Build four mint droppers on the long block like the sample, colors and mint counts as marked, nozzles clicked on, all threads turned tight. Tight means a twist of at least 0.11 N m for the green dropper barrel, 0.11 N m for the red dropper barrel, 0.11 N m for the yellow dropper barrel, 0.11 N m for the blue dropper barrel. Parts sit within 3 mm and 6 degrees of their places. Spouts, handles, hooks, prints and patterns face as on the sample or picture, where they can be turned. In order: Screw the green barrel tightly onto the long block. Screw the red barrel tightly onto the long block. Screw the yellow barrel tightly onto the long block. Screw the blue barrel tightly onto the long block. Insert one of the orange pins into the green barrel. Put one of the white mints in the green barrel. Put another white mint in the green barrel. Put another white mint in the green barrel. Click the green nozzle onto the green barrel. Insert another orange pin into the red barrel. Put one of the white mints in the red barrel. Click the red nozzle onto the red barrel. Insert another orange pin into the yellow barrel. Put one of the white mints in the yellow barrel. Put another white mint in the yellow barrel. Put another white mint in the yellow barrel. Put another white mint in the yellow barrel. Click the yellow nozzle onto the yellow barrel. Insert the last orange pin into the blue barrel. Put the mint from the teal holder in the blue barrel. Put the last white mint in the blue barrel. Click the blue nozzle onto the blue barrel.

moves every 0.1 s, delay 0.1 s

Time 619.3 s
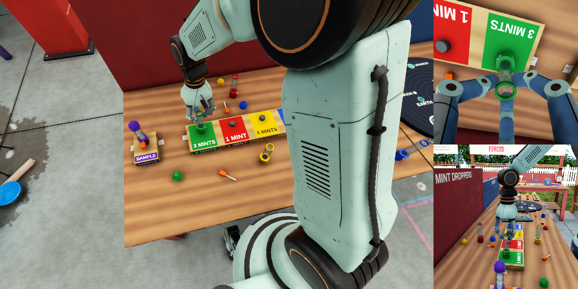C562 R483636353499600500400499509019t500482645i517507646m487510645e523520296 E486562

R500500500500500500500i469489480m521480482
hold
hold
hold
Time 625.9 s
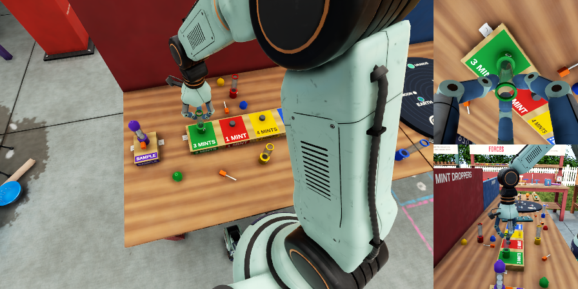C562 R483636353500600500576500565019t500483645i515510645m485508646e523520296 E486562

R500498499500442500500
R500498499499442500500
R500499500499441500500
R500499500500441500500
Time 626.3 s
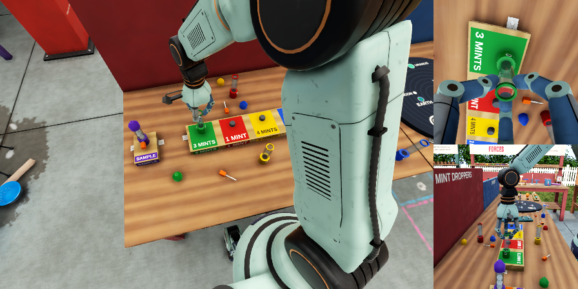C562 R484636352500600500499500600019t500483645i515510645m485508646e523520296 E486562

R500498499500442500500
R500498499499442500500
R500499500499441500500
R500499499500442500500
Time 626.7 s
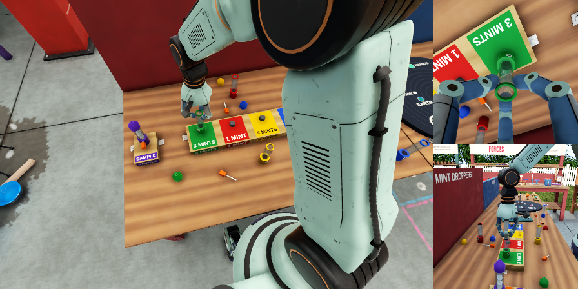C562 R484636352500600500422500562019t500483645i515510645m485508646e523520296 E486562

R500498499500443500500
R500498499499442500500
R500499499499442500500i475483481
R500499499500442500500
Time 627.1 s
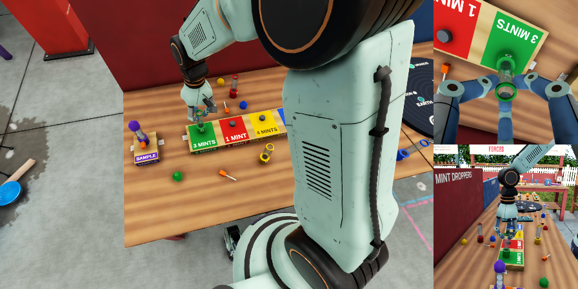C562 R483636352499600500402499480019t500482645i515510645m485508646e523520296 E486562

R500498499500442500500
R500498499500442500500
R500499500500442500500
R501499500500442500500
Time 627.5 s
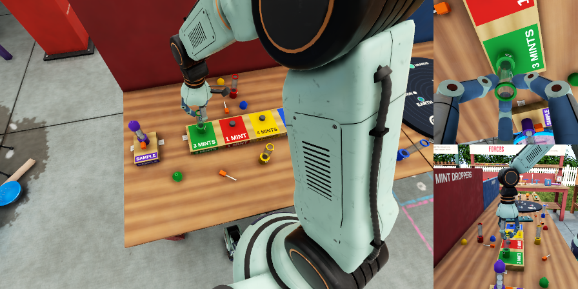C562 R483636352499600500453500412019t500482645i515509645m485508646e523520296 E486562

R501498499500445499500t500514493i483489490m518490489
R500499499500452499500t500503499i496497498m505497498
R500499500500464500500t500499500i501501500m499501500
R501499500500481500500t500497500i503502500m497502500
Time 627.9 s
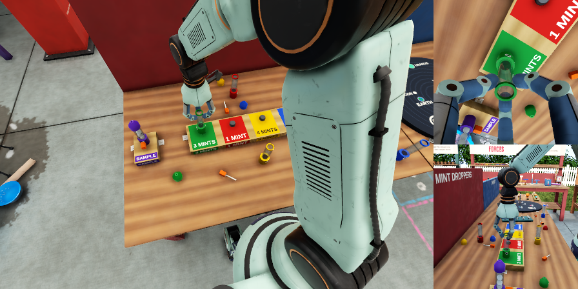C562 R483635353500600500528500404021t500481646i516509646m484508646e523520296 E486562

R500500500500495500500t500494500i505503500m494504500
R500500500t500492500i507503500m493505500
R500500500500505500500t500494500
R500500500500519500500
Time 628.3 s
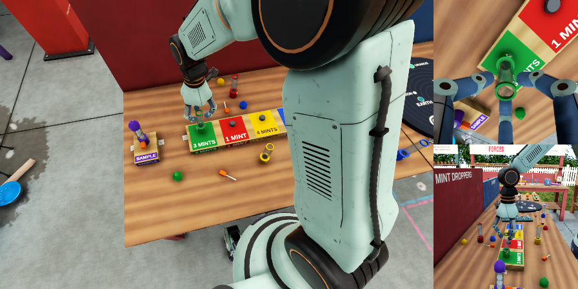C562 R484635353500600500537500407036t500473646i522513646m478513646e523520296 E486562

R500500500500534500500
R500500500500547500500i501501501
R500500500500555500500
R500500500500557500500
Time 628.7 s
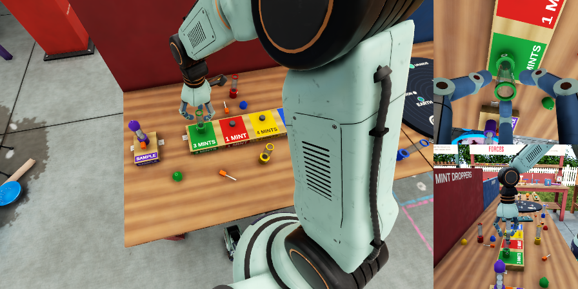C562 R483635353500600500481500402040t500472646i524514646m475514646e523520296 E486562

R500500500500558500500
R500500500501558500500t500500501
R500500500501558500500
R500500500500557500500
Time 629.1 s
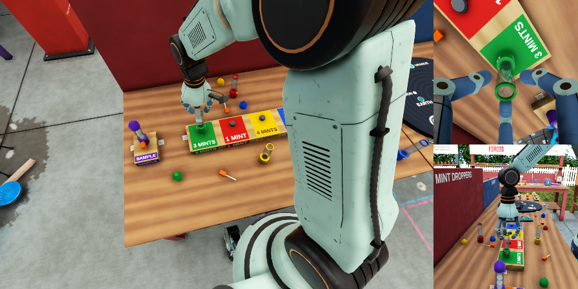C562 R484635353500600501412500453041t500472647i525514647m475514646e523520296 E486562

R500500500500558500500
R500500500500558500500
R500500500500558500500
R500500500500559500500
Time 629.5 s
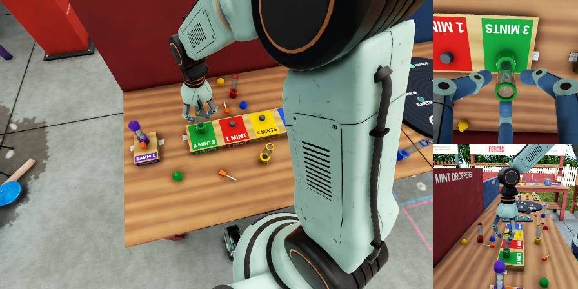C562 R484635353500600500407500537041t500472647i525514647m475514646e523520296 E486562

R500500500501558500500
R500500500501558500500
R500500500500558500500
R500500500500558500500
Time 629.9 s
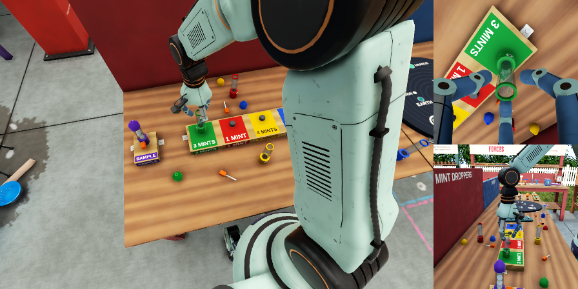C562 R484635353500600500470500595041t500472647i525514647m475514646e523520296 E486562

R500500500500558500500
R500500500501558500500
R500500500501558500500
R500499500501558500500
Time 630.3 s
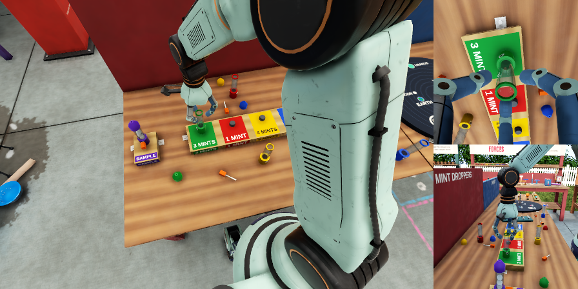C562 R484635353501600500554500584041t500472647i525514647m475514646e523520296 E486562

R500500500500558500500
R500500500500558500500
R500500500501558500500
R500500500501558500500
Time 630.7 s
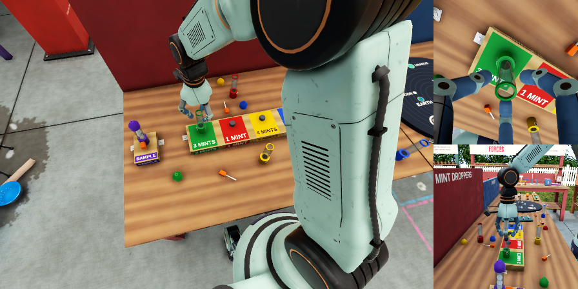C562 R484635353500600500599500512041t500472647i525514647m475514646e523520296 E486562

R500500499500556500500t500509500i492495500m506496501
R500500500500548500500t500513500i489494500m510494501
R500500500501535500500i489494500m510494500
R500500500500519500500t500501499i494497499m506497499
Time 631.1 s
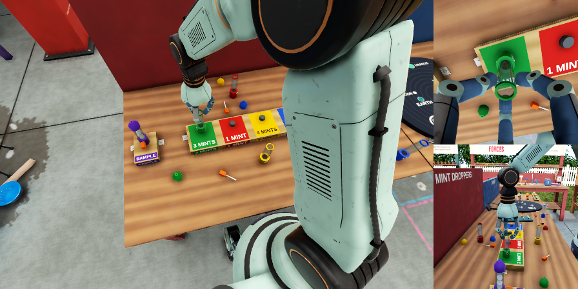C562 R483635353500600500580500440024t500481648i518510647m482510647e523520296 E486562

Rt500505498i496497498m504498498
Rt500514493i485491491m514492492
Rt500522489i475486484m523487485
Rt500526485i470483478m528484480
Rt500519491i478487486m520488488
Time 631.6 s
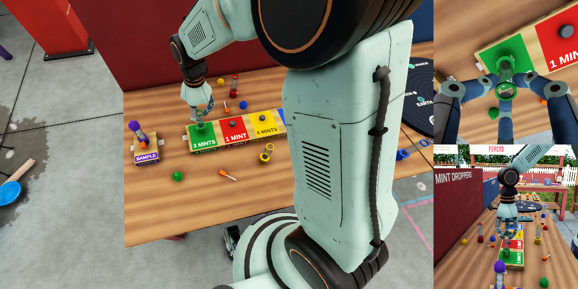C562 R483635353500600499573500432019t500482647i516509647m485509646e523520296 E486562

R501499499500489500500t500519490i477487485m521488487
R500499499500473500500t500519491i478487486m520488488
R500499500500459500500t500521489i476486484m523487485
R501499500500448500500t500523488i473484481m525486483
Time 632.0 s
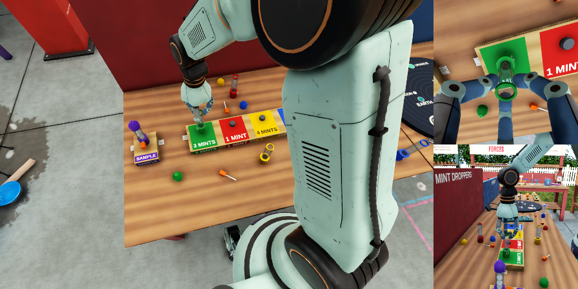C562 R483635353500600500589500454019t500482647i516509647m485508646e523520296 E486562

R500499499500443500500t500525486i471482478m528484480
R500499499500443500500
R501499500499443500500
R501499500499442500500
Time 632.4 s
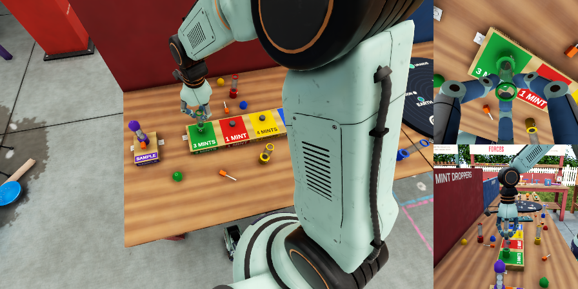C562 R483635352500600500593500536019t500483646i515509647m485509646e523520296 E486562

R500499500500442500500
R500499500500442500500
R500499500499442500500
R500499500499443500500
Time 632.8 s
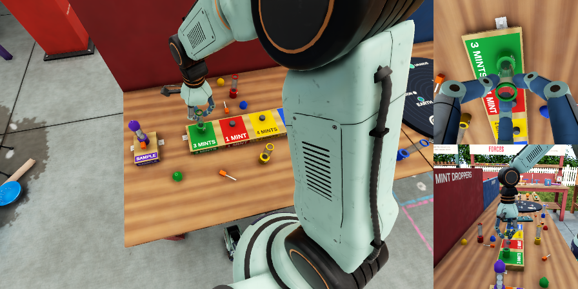C562 R483635353500600500533500594019t500483646i515509647m485509646e523520296 E486562

R500499500500442500500
R500499500500442500500
R500499500499443500500
R500499500499443500500t500522488i474483481m526485483
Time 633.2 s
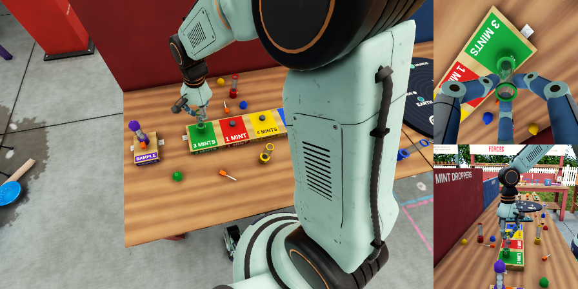C562 R484635353500600500449500586019t500483646i515509647m485509646e523520296 E486562

R500499500500448500500t500511495i487492493m513493493
R500499499500457500500t500499500i501500500m499500500
R500499499500473500500t500498500i502501500m498501500
R500500500500488500500t500496500i504502500m497502500
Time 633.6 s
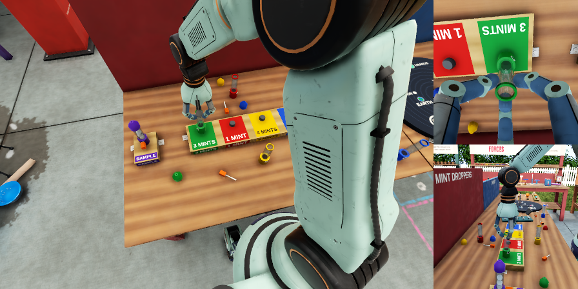C562 R484635353500600500405500532023t500481647i516510647m483509647e523520296 E486562

R500500500t500491499i508504499m493505499
Rt500491500m493505500
R500500500500511500500t500495500i505502500m495503500
R500500500500526500500
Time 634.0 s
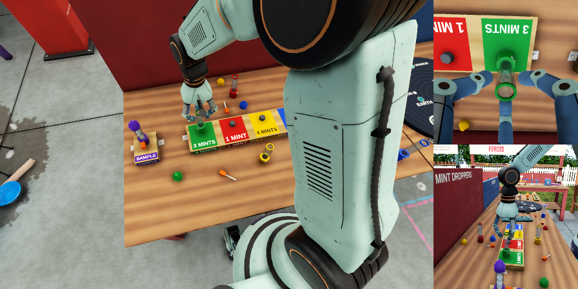C562 R484635353500600500404500529039t500472647i523514646m476514646e523520296 E486562

R500500500500539500500
R500500500500548500500t500503500i498499500m502499500
R500500500500547500500t500512500i490494500m510494500
R500500500500540500500t500512500i490494500
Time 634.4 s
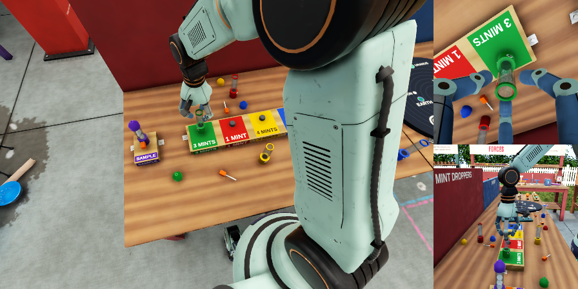C562 R484635353500600500438500579037t500474647i523513647m476513646e523520296 E486562

R500500500500526500500t500503500i495497500m506497500
Rt500507496i491495495m509495495
R500500500500502500500t500516491i480489488m520489488
Rt500524486i471484479m528484479
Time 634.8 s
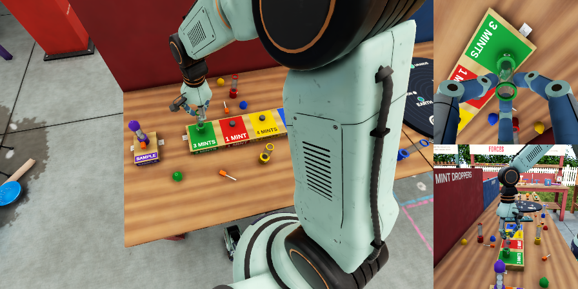C562 R484635353500600500465500594021t500482646i517509646m483509646e523520296 E486562

Ri472485480m527484480
R500499500500489500500t500522488i473485481m526484481
R500499500500475500500
R500499500500461500500i474484481
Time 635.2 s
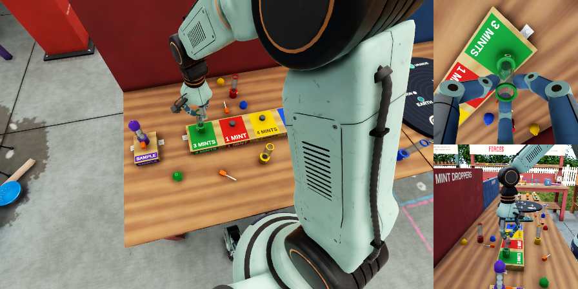C562 R484635353500600500455500589019t500483645i515510645m484508645e523520296 E486562

R500498500500451500500
R500498500500447500500
R500498500500446500500
R500498500500446500500i475483481m528486481
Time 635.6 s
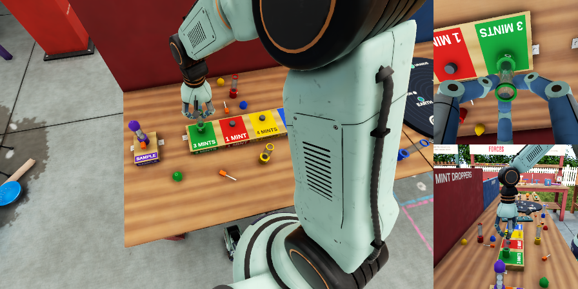C562 R484635352500600500407500536019t500483645i515510645m483508645e523520296 E486562

R500498500500446500500
R500499500499446500500
R500500500499447500500
R500500500500446500500
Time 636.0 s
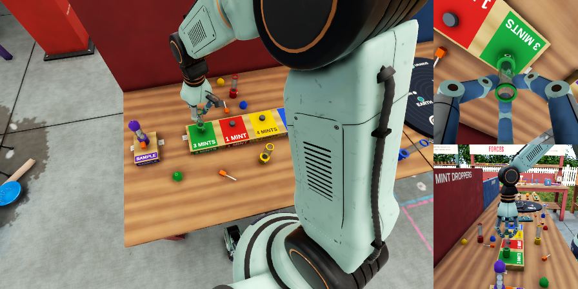C562 R483634353500600500410499456019t500483645i515509645m484508645e524520296 E486562

R500500500500446500500
R500500499500446500500
R500500500500446500500
R500499500500451500500
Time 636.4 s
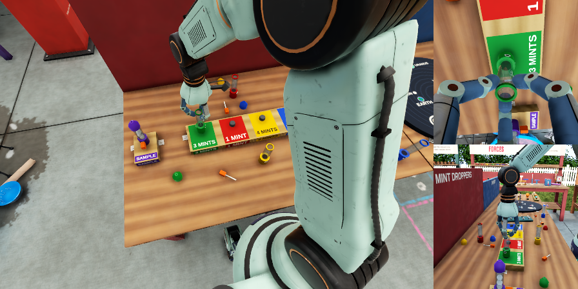C562 R483634353500600500470500405019t500483645i515509645m484508645e524520296 E486562

R500499500500459500500
R500500500500475500500
R500500500500490500500
hold
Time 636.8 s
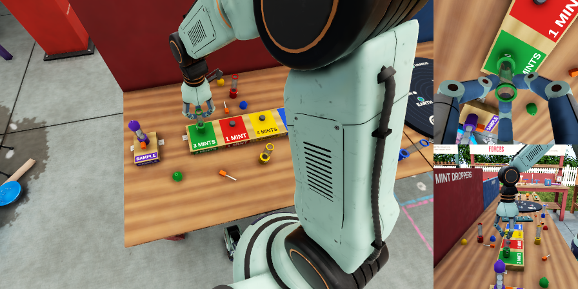C562 R483634353500600500520500402019t500483645i515509645m484508645e524519296 E486562

hold
Ri475482481
hold
hold
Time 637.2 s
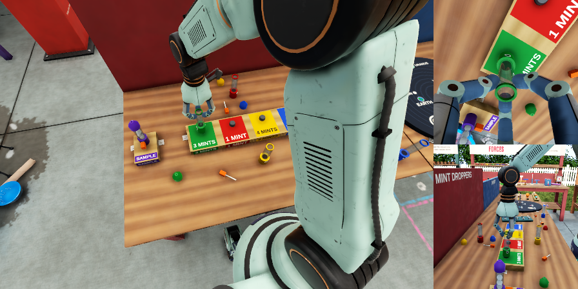C562 R483634353500600500520500402019t500483645i515509645m484509645e524519296 E486562

R501501500
hold
hold
R500496500
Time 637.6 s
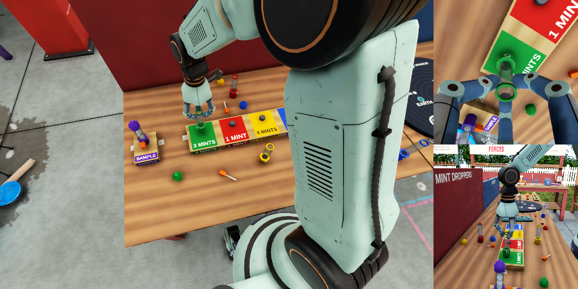C562 R484634353500600500520500402019t500483645i515509645m484509645e524520296 E486562

R500493499
R500494499
hold
hold
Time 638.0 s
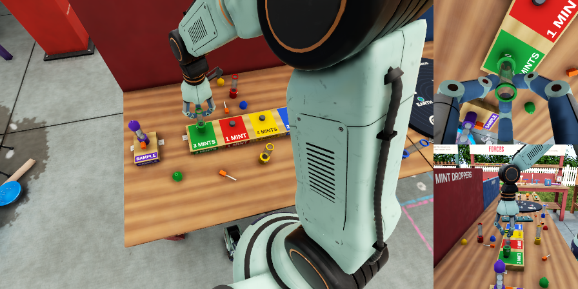C562 R484632352500600500520500402019t500483645i515509645m484509645e524519295 E486562

hold
R499500501500496500500
R499501501500493499500
R500504500500495499500
R500506500
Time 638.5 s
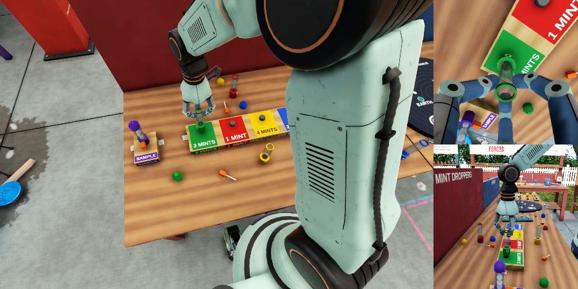C562 R483633353500600500525500403019t500483645i515509645m484509645e524519295 E486562

R500507500
R500507500
hold
R500502499
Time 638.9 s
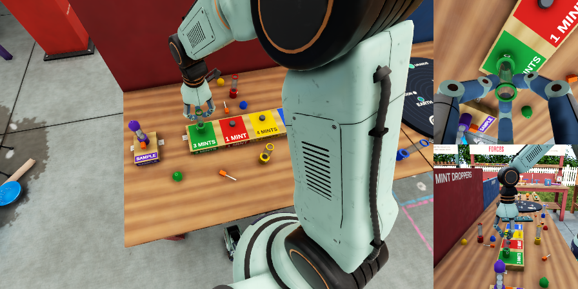C562 R483635353500600500527500404019t500483645i516508645m484509645e523520296 E486562

hold
hold
R500502499499515500500
R500502499500532500500
R500502499500545500500
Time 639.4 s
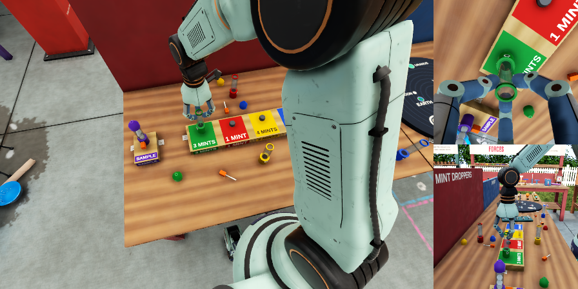C562 R483635353500600500518500402019t500483645i516508645m485509645e523520296 E486562

R500502499500553500500
R500502499500557500500
R500502499500557500500
R500502499500558500500
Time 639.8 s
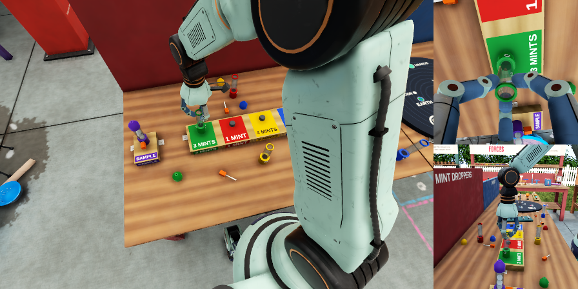C562 R483635353500600500447500415019t500483645i516508645m485509645e523520296 E486562

R500502499500558500500
R500502499500557500500
R500502499500557500500i474484481m526484482
R500502499500558500500
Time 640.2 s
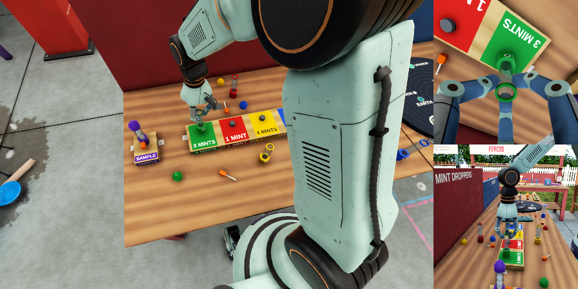C562 R483635353500600500401500485019t500483645i516508645m484509645e523520296 E486562

R500502500500558500500
R500502500500558501500
R500501500500558501500
R500501500500558500500
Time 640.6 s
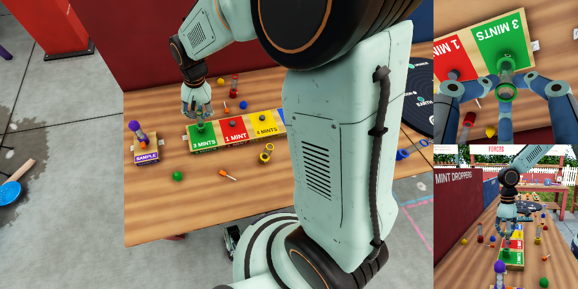C562 R483635353500600500424500565019t500483645i516508645m484508645e523520296 E486562

R500501500500558500500
R500501500501557500500
R500501500501557500500
R500501500500557500500
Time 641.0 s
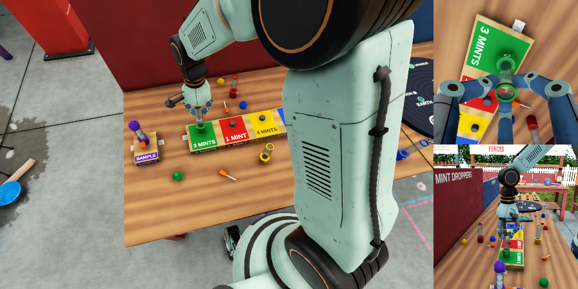C562 R483636353500600500500500600019t500483645i516508645m484508645e523520296 E486562

R500501500500556500500
R500501500500557500500
R500501500501557500500
R500501500501557500500
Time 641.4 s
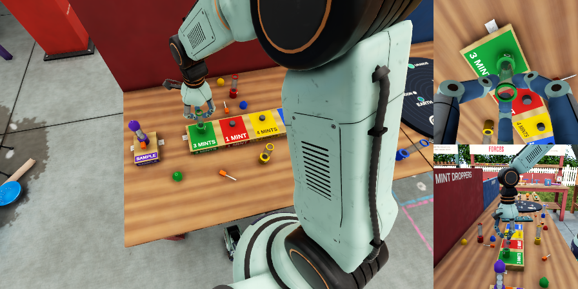C562 R483636353500600500576500565019t500483645i516508645m484508645e523520296 E486562

R500500499500557500500
R500500500500556500500
R500501500500555499500t500517491i480487487m520488487
R500500499500548499500t500506498i493495497m507496497
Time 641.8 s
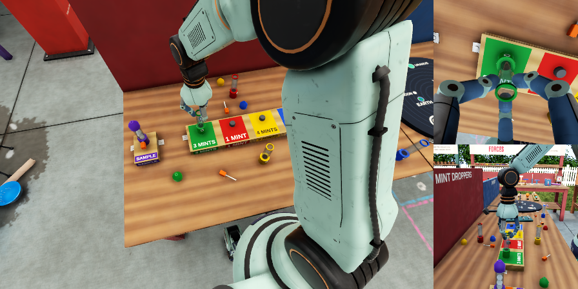C562 R483636353500600500599500484019t500483645i516508645m484509645e523520296 E486562

R500500499500539500500t500499500i501500500m499500500
R500501500501522500500t500497500i502502500m497501500
R500501500t500496500i503503500m496502500
Rt500492500i506505500m493504500
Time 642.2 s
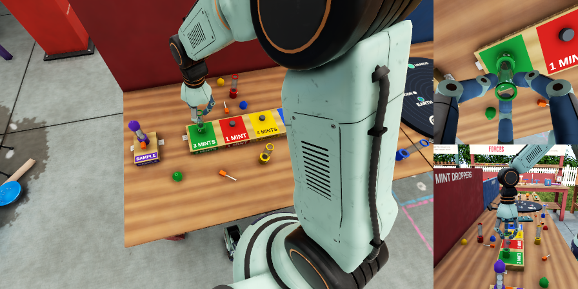C562 R483636353500600500575500434024t500480646i518509646m483510646e523520296 E486562

R500500500500497500500m494504501
R500500500499484500500
R500500500499469500500i502501501
R500500500500455500500t500499501
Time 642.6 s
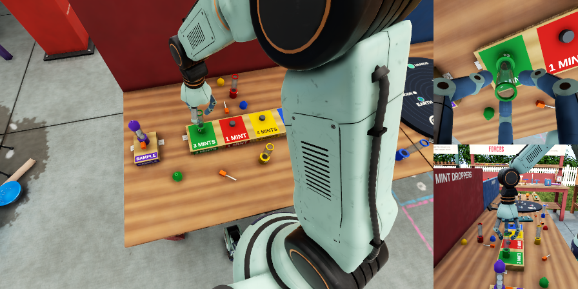C562 R483636353500600500581500441038t500473646i523513646m476513646e523520296 E486562

R500499500500446500500
R500499500500443500500
R500500501500441500500
R500500501499442500500
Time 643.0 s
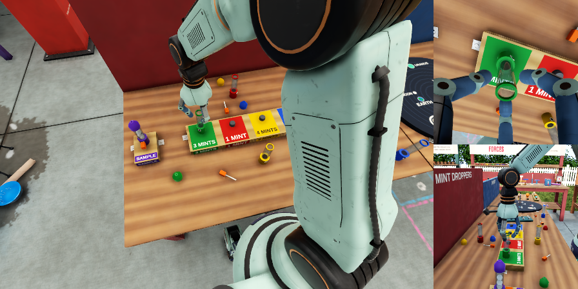C562 R483636353500600500599500513040t500471647i525514647m476514646e523520296 E486562

R499500500499443500500
R499500500500442500500
R500500500500442500500
R500500500499442500500
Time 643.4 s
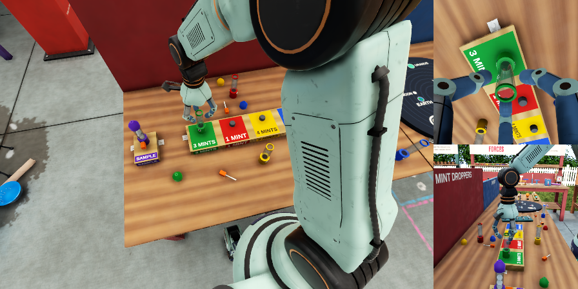C562 R483636353500600501553499585040t500471647i525514647m476514646e523520296 E486562

R500500500499441500500
R500500500499442500500
R500500500500442500500
R500500500500442500500
